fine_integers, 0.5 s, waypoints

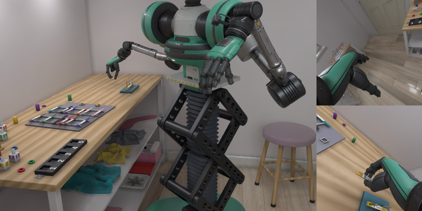R 12 -719 118, 2 -3 -100, 58 -81 4, 9, tips 16 34 124, 25 58 126, 7 58 126, -10 43 56, -22 42 51. L 321 404 333, 0 0 -100, -100 0 0, 96, tips 15 12 123, 21 -106 124, 4 -106 125, -13 -107 122, -28 -104 102. Base. Camera 1012 1027 576, -58 -75 -31, -79 62 -4
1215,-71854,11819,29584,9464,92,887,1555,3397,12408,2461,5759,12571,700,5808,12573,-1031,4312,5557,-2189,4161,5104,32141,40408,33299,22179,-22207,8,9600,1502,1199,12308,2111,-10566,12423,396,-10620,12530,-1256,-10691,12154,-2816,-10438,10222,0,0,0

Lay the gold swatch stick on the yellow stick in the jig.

-11349,-75548,10481,29534,9606,100,0,1792,5106,11805,2259,4869,12262,561,5004,12232,-1008,4261,5563,-2135,4115,5160,32163,40415,33291,22180,-22207,3,9600,1502,1199,12308,2111,-10566,12423,396,-10620,12530,-1256,-10691,12154,-2816,-10438,10222,16,3,0
